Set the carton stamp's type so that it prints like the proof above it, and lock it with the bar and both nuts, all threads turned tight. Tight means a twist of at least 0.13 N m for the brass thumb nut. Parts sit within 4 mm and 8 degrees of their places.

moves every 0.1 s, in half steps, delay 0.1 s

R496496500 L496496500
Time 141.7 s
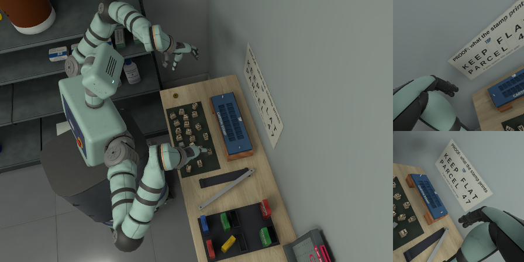C563 R486753354500600500585500553081t513490603i518589604m503590605e436755292 L480736444500600500415500447081t513510603i518411604m503410605e411711486

R496492500 L496492500
R494480500e490478496 L494480498e490478492
R492466498500500498500e480456493 L492466498500500498500e481458487
R490454496e482444491 L488452498e479448487
R492448498e490442494 L490448498e485450485
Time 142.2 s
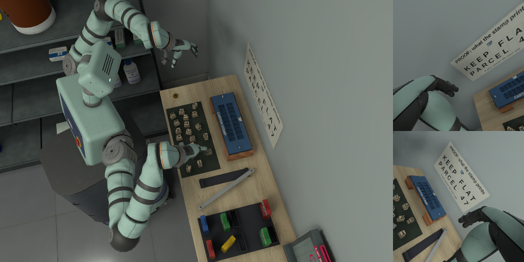C563 R485747353500600500585500553081t513490603i518589604m503590605e433746291 L479729444501600500415500447081t513510603i518411604m503410605e407703484

R498448502e496442496 L496446500e489452482
R500452502e500450496 L500454502e491458486
R500458502e502458494 L502460504e494460490
R498460502502500498500e500460494 L498462502502500498500e494460490
R496458502e500458494 L496460500e494460490
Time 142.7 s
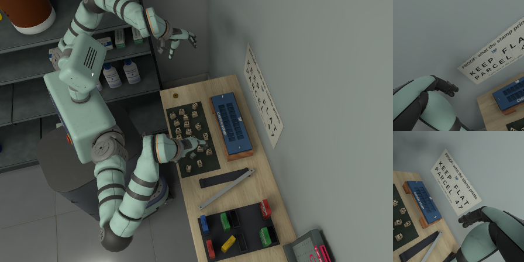C563 R485734353501600501585499553081t513490603i518589604m503590605e432732289 L479717443501600500415501447081t513510603i518411604m503410605e404690480

R496456500e504456496 L496458500500500500500e494460490
R496454500e506454498 L498456502e495460488
R498458502e504454498 L498458502e495462490
R500458502e504456498 L498460504e496464492
R498458502498500500500e506458500 L498460502e498464492
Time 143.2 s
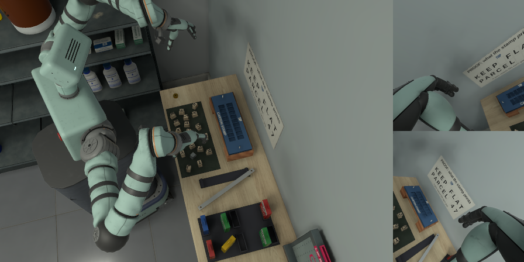C563 R485724353501600501585499553081t513490603i518589604m503590605e432722288 L479706443501600501415501447081t513510603i518411604m503410605e402681478

R498458502e508460500 L500460502e497464490
R498458502500500500500e508462500 L500460502e497464490
R498466502e504464498 L498468502498500500500e500468496
R500478504500500500500e504474498 L498480502e502474500
Re506490500 L500492504
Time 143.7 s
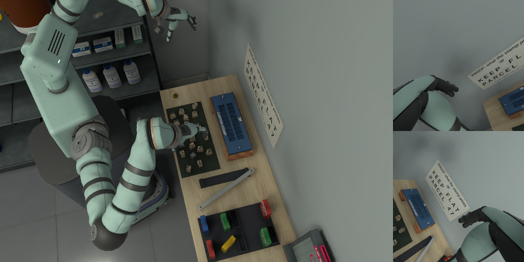C563 R485714354500600500585500553081t513490603i518589604m503590605e434710288 L480697444500600500415500447081t513510603i518411604m503410605e401669477

hold
hold
R496494500500500500500
hold
hold
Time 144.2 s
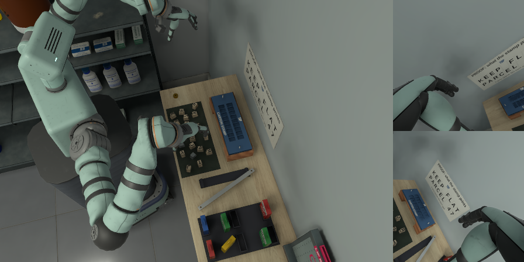C563 R486714354500600500585500553081t513490603i518589604m503590605e435710288 L480697444500600499415500447081t513510603i518411604m503410605e401669477

Ri499500500m500494500
Ri497500500m500472495
Ri496500500m501453477
Ri496500500m502455463
Rm502474466
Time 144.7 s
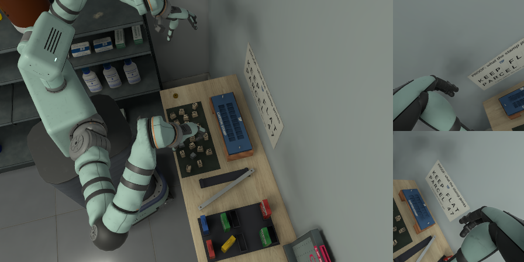C563 R486714354500600500585500553065t513490603i514589604m504545586e435710288 L480697444500600500415500447081t513510603i518411604m503410605e401669477

Rm501491479
Rm500498492
Rm500499495
hold
R498498502
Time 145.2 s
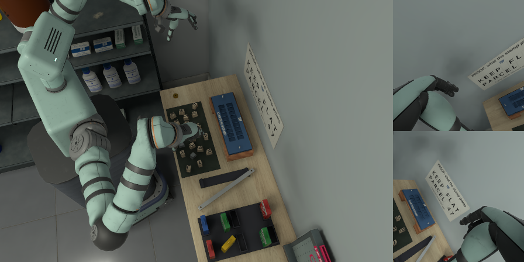C563 R486714354500600500585500553060t513489603i513588604m505536564e435710288 L480697444500600500415500447081t513510603i518411604m503410605e401669477

R500502502500498500500
R500508502500494502500
R502514504500492504500e508516500
R506522506502488504500e512520501
R508528508502486504500e510522499
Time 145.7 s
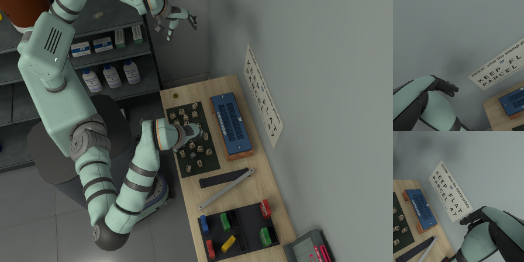C563 R487718355497600501581502558060t513489603i513588604m505536563e436713288 L480697444500600500415500447081t513510603i518411604m503410605e401669477

R509534512502482506500e514524501
R509540516502478506500e518528503
R511546519504476506500e518532503
R511550525504474506500e522530507
R512554531506472506500e527536508
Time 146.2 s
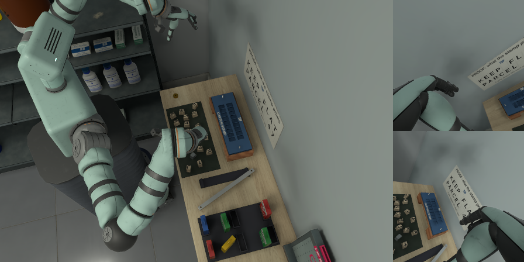C563 R491731359491600502567505574060t513489603i513588604m505536563e441720289 L480697444500600500415500447081t513510603i518411604m503410605e401669477

R512556537506468506500e531534512
R509560544506466504500e533536514
R505562550506464502500e535538516
R503562556508462502500e539532522
R499562560508462502500e542530526 Le504504496
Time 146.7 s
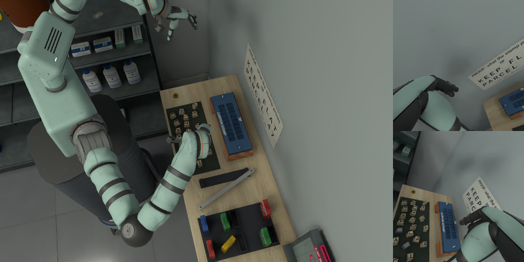C563 R493747370486599504543502590060t513489603i513588604m505536563e448728292 L480697444500600500415500447081t513510603i518411604m503410605e401669477

R496560562508462500500e542528530 Le502500496
R492558565506462498500e542520532
R488556565506462496500e542518534
R484552563506462494500e542514538
R483552559506464494500e540506538
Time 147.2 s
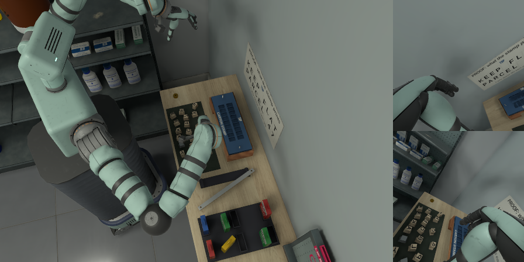C563 R492765389486599504504496600060t513489603i513588604m505536563e462734303 L480697444500600500415500447081t513510603i518411604m503410605e401669477

R483548553504466494500e538500538
R481544545502468492500e534498536
R480540539502470492500e530494534
R482536533502472492500e526492531
R486532527499474490500e524488529
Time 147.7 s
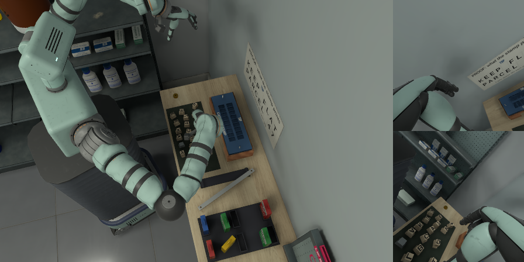C563 R488778401492600502473496596060t513489603i513588604m505536563e471732312 L480697444500600500415500447081t513510603i518411604m503410605e401669477

R487528521500478492500e522488529
R489524515500482494500e515488519
R491518511498486494500e513488517
R492512506498488494500e511490515
R494508504500490494500e507492510
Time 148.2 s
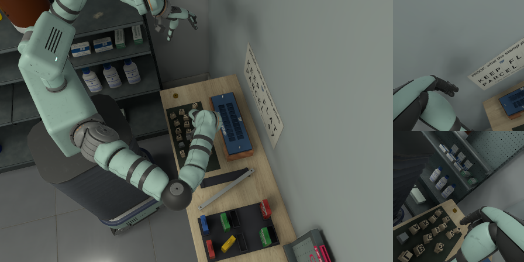C563 R487785405498600500457499590060t513489603i513588604m505536563e476729318 L480697444500600500415500447081t513510603i518411604m503410605e401669477

R494504502e504496508
Re502498504
R496498500
hold
hold
hold
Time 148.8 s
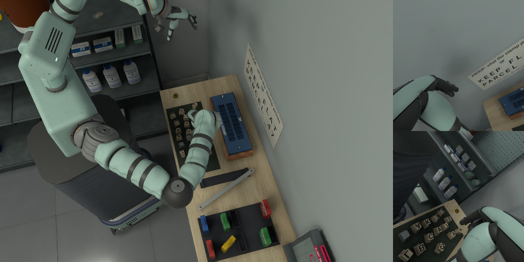C563 R486786405500600500455500589060t513489603i513588604m505536563e476728318 L480697444500600500415500447081t513510603i518411604m503410605e401669477

hold
R496494502
R494494502
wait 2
R498496500
B502494493
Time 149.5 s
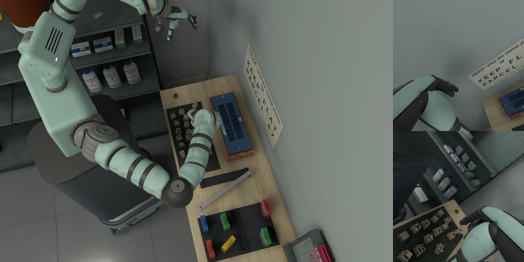C563 R486786405500600500455500589060t513489603i513588604m505536563e476728318 L480697444500600500415500447081t513510603i518411604m503410605e401669477

B506482480
B511468464
L511500485502500502500 B515456451
B517449443
B517446441
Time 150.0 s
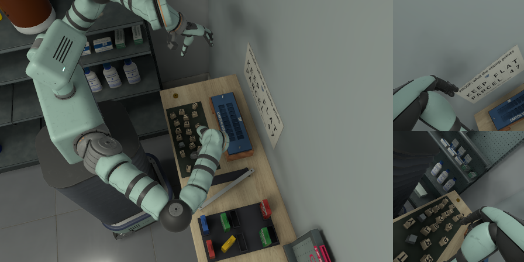C563 R500786376500600500469500595060t513489603i513588604m505536563e477728291 L500697415500600500408500460081t513510603i518411604m503410605e426669457

B516448444
L483492506 B514456451
B510468463
B506482479
hold
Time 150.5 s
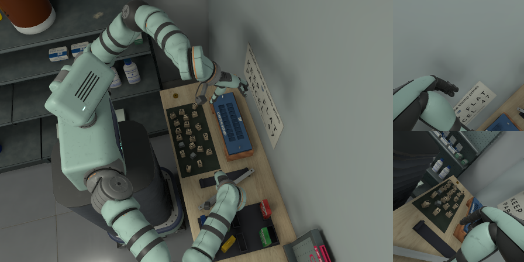C563 R510786339500600501484499599060t513489603i513588604m505536563e474728260 L516697377500600500403500475081t513510603i518411604m503410605e449668435

hold
hold
hold
hold
hold
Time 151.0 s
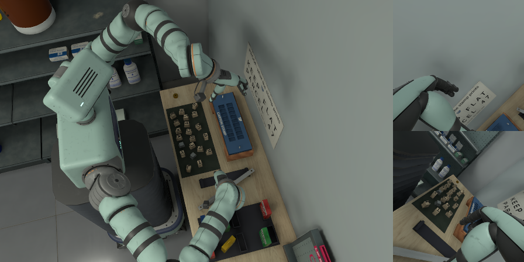C563 R509786341500600500484500599060t513489603i513588604m505536563e474728260 L515697380500600500403500475081t513510603i518411604m503410605e450669434

hold
hold
hold
hold
hold
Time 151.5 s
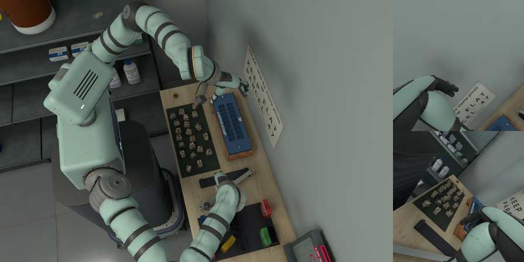C563 R509786341500600500484500599060t513489603i513588604m505536563e474728260 L515697380500600500403500475081t513510603i518411604m503410605e450669434

Li499500500m500510501
Li497500500m500537490
Li496500500m501550470
Li496500500m502539461
Lm502519469
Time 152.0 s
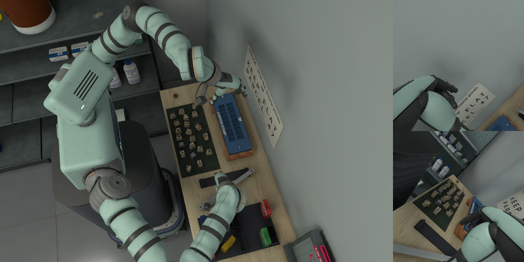C563 R510786340500600500484500599060t513489603i513588604m505536563e474728260 L515697379500600500403500475063t513510603i514411604m504458581e450669434

Lm501505485
Lm500502494
Lm500501496
L497500503m500500497
L502508512500502500500
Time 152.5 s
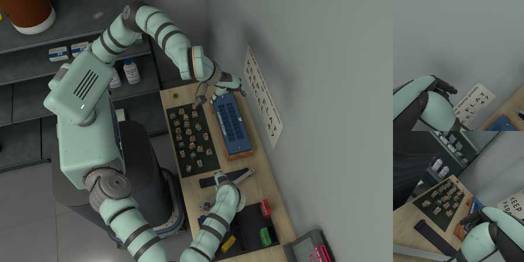C563 R510786340500600500484500599060t513489603i513588604m505536563e474728260 L515697379500600500403500475060t513511603i513412604m505463563e450669434

L513528527499504503500
L522550545498506507500e530536544
L526576563499508509500e538554565
L527598577498512507500e535568585
L521616588498514505500e529582598
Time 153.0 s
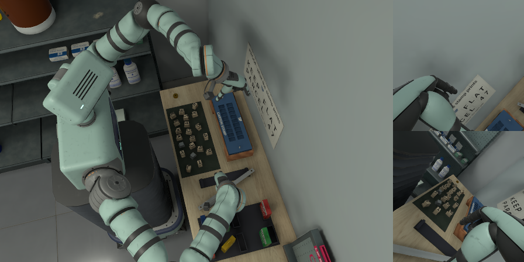C563 R510786340500600500484500599060t513489603i513588604m505536563e474728261 L522715393495600499402495483060t513511603i513412604m505463563e457680450

L508628595496516506500e520602610
L493638599495518504500e505616616
L476644599496518501500e486620615
L458640593497518499500e464618608
L441632587497518497500e444614600
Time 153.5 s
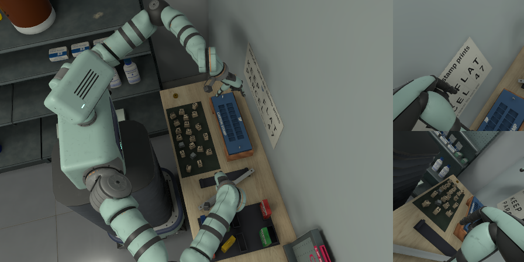C563 R510786341500600500484500599060t513489603i513588604m505536563e474728260 L519753419493600497400493499060t513511603i513412604m505463563e455710481

L427620577499518496500e429604589
L415604564500518496500e418586576
L413586552502516495500e415570562
L416568538502514495500e420552548
L426552526503514497500e432536534
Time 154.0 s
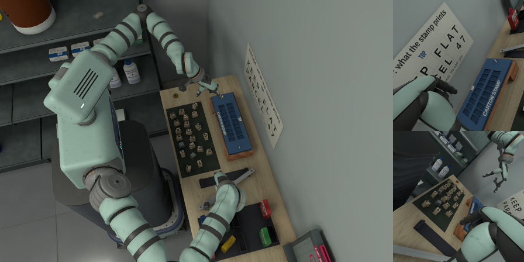C563 R509786341500600500484500599060t513489603i513588604m505536563e474728260 L497780435498600498401499515060t513511603i513412604m505463563e432732501

L440534516503512497500e447524522
L457522510e463514514
L474510506502504499500e479506508
L490502502
hold
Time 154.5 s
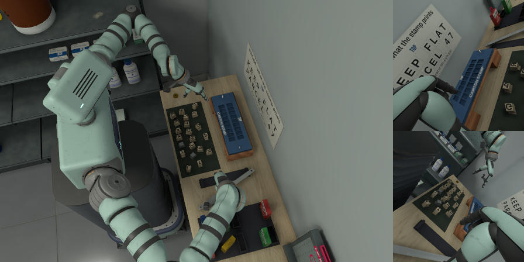C563 R509786341500600500484500599060t513489603i513588604m505536563e474728260 L488786438501600500402500522060t513511603i513412604m505463563e423736505

hold
hold
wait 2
L496496500
L496494500
hold
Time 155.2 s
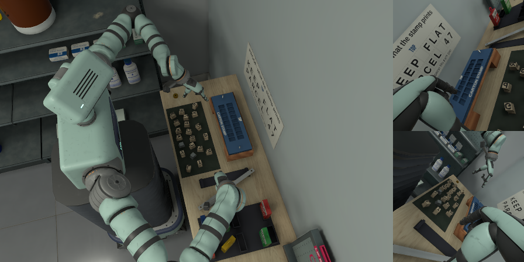C563 R509786341500600500484500599060t513489603i513588604m505536563e474728260 L487786438500600500402500522060t513511603i513412604m505463563e423735505

hold
hold
E510501
E535502
E568505
E596506
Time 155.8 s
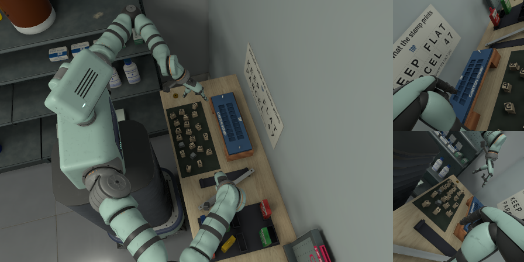C563 R509786341500600500484500599060t513489603i513588604m505536563e474728260 L487786438500600500402500522060t513511603i513412604m505463563e423735505

E608507
E599507
E572505
hold
hold
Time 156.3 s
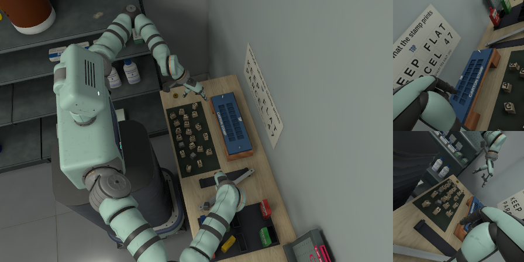C563 R509786341500600500484500599060t513489603i513588604m505536563e474728260 L487786438500600500402500522060t513511603i513412604m505463563e423735505

hold
hold
hold
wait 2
L495502495500498500500t500495501i500506501
L491508485500494500500t500489501i500511501
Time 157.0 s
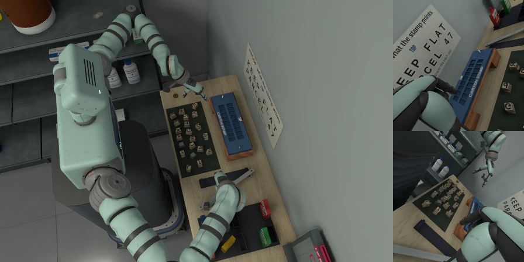C563 R509786341500600500484500599060t513489603i513588604m505536563e474728260 L487786438500600500402500521059t513510603i513414605m505463563e424736505

L486520474500490500500t500488501i500512501
L482530465500484500500t500487500i500508499
L476538455500480500500t500488500i500508499
L474540448500480500500t500488500i500510500
L472542446500480500500t500487500i500512500
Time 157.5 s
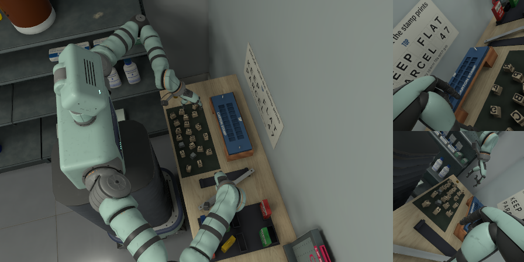C563 R509786341500600500484500599060t513489603i513588604m505536563e474728260 L482795427500600500400500506032t513491605i513430605m505463563e432747499

L470544445500478500500t500499500i500502500
L470544445500478500500t501490499i501510499m500500498
L472544448500478500500t500502500i500503500m500500499
L472544448500478500500t500497500i500505500
L472542448500478500500t500496499i500505499
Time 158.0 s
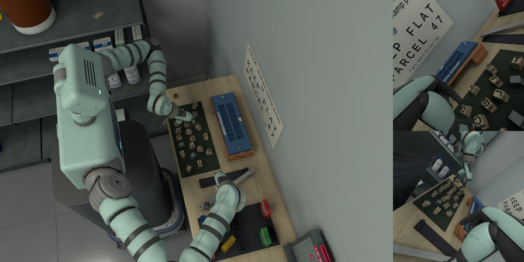C563 R509786340500600500484500599060t513489603i513588604m505536563e474728260 L475808412499600500401499485020t513484604i513440605m505463562e441767483

L475538452500480498500t501480496i502518495m500500499
L479532460500484498500t500499500i500501500m500500501
L484522471500488500500t499502501i499495501
L490512483498492500500
L493504494
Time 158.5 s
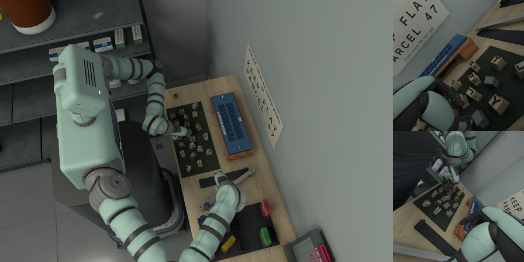C563 R509786340500600500484500599060t513489603i513588604m505536563e474728260 L471817402500600500404500472014t513480604i513442605m505463562e440780470

hold
L498498501
hold
hold
L498502501
L497508503500498500500
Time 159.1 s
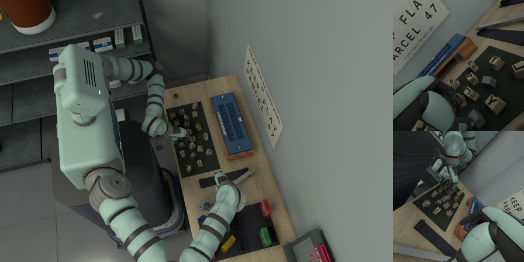C563 R509786340500600500484500599060t513489603i513588604m505536563e474728260 L470817402500600499404500472016t513480605i513441605m505463563e440781470

L497516503e501496502
L497524503500498500500e503496503
L497528503e501498502
L497526503t500496500i500502500
L498518501t500494500i500504500
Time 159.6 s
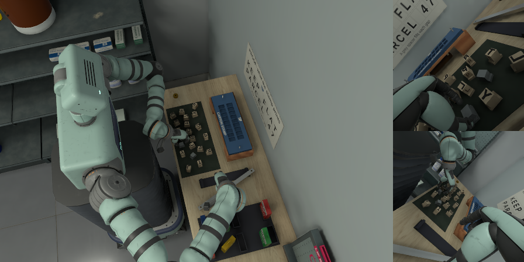C563 R510786340500600500484500599060t513489603i513588604m505536563e474728260 L470824403500600500405500470015t513480605i513441605m505463563e440781470

L498510501t500494500i500504500
Lt500495500i500504500
Lt500495500i500505500
Lt500501500
Lt500501500i500505500
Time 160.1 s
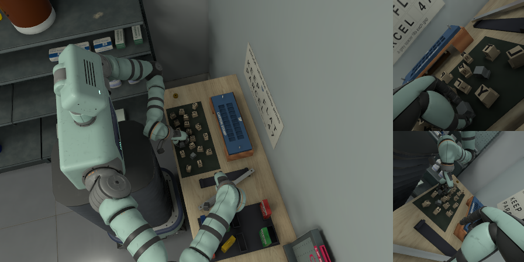C563 R509786340500600500484500599060t513489603i513588604m505536563e474728260 L470826403500600500405500470009t513476605i513446606m505463563e439781470

Lt500495499i500503499
L498500501t501490498i501506498m500500498
L498498501t501486496i501510497m500500497
L498492501i502511497
L498482501t501487496m500500497
L500464502i502512496m500500497
L503450503e506494500
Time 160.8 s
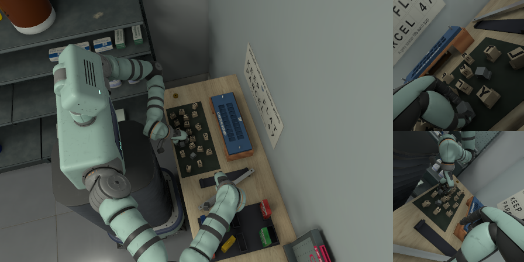C563 R510786340500600500484500599060t513489603i513588604m505536563e474728260 L470823403500600500405500470006t513473604i513446606m505463559e439781470

L512436509m500500497e514484503
L526428519e520474511
L548434531500502500500
L564446541m500500498
L574462549500502498500
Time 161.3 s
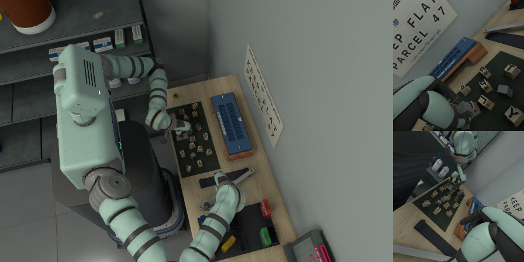C563 R509786340500600500484500599060t513489603i513588604m505536563e474728260 L479807408499600499404499471006t513473605i513447605m505463556e444772475

L580476553500504498500
L581488553500504500500m500499498
L583494554500504500500
L583498554
L581498553500502498500
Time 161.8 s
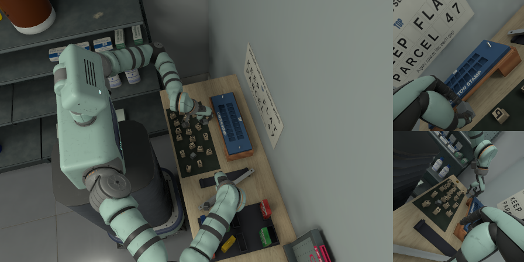C563 R509786340500600500484500599060t513489603i513588604m505536563e474728260 L502803422499600500403499474006t513473605i513447605m505462553e445762483

L571498547500504498500
L556498539
L539498526
L523498516e506490500
L508498508
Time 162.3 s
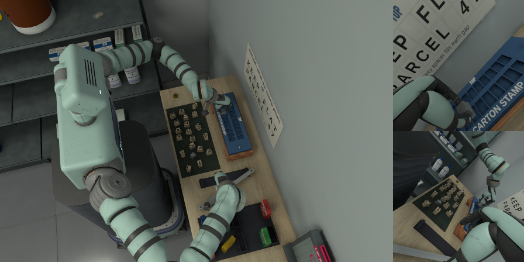C563 R510786341500600500484500599060t513489603i513588604m505536563e474728260 L518803432499600500403499476006t513473605i513447605m505462553e446759484

hold
hold
L496498501
L496500501
L496508501
L494516500
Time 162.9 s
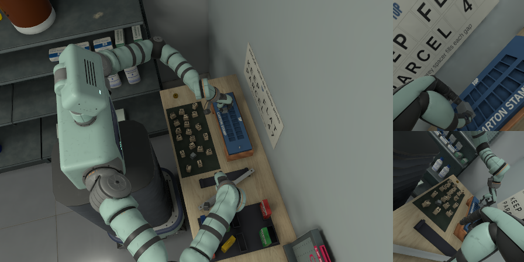C563 R509786340500600500484500599060t513489603i513588604m505536563e474728260 L519803433499600500403500476006t513473605i513447605m505462553e446759484

L496522501
L498526501
L498520501500500498500
L496514499
L498510500
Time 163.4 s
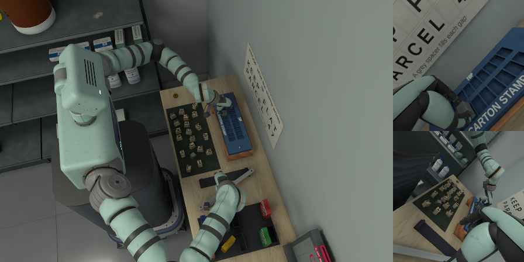C563 R509786341500600500484500599060t513489603i513588604m505536563e474728260 L518810433500600500403500476006t513473605i513447605m505462553e445762483

L498506501
L498504501
Lt500491498i501508498
Lt500497499i500503499
Lt500501500i500499500
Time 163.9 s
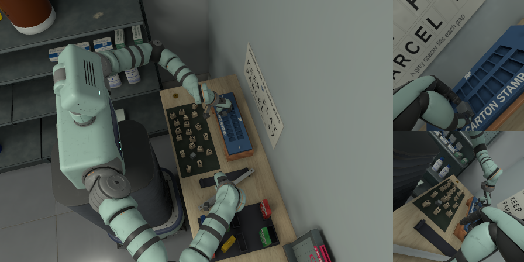C563 R509786340500600500484500599060t513489603i513588604m505536563e474728260 L518811433500600500403500476006t513473605i513447605m505462553e445763483

Lt500502500
Lt500502500i500498500
Lt500503500i500497500
Lt500508500i500493500m500500501
Lt500509500i500492500m500499503
Lt500509500i500492500m500502506
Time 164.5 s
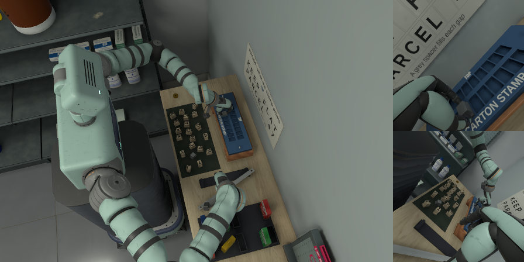C563 R509786340500600500484500599060t513489603i513588604m505536563e474728260 L518811433500600500403500476013t513477604i513443605m505462554e445763483

Lt500508501i500493501m500502506
Lm500501506
Lt500500501i500498501m500500504
Lt500494499i500506499m500500502
Lt501490498i501511498m500500498
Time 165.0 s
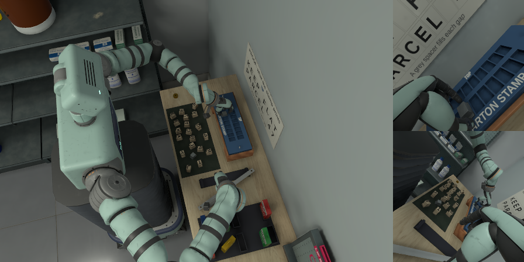C563 R509786340500600500484500599060t513489603i513588604m505536563e474728260 L518811433500600500403500476019t513481604i513437606m505463561e445763483

Lt501488498i501511498
Lt500495499i500506499m500500497
L496496501t500507501i500500501m500500503
L496486501t500508501
L496472501t500508501
